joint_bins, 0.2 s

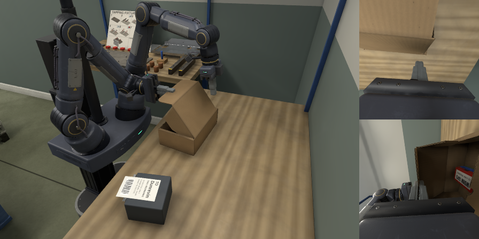R joints -73 35 -6 130 -112 84 57, 384 47 1035, 100 0 5, 5 0 -100, 2. L joints -35 25 -25 79 -11 73 13, 517 157 1012, 16 0 -99, 0 100 0, 0. Torso joints 408. Base. Camera 809 -653 1471, -40 72 -57, 88 47 -3

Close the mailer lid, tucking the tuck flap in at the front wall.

128 164 116 130 109 168 168 0 128 158 136 108 141 144 139 1 128 128 128 128
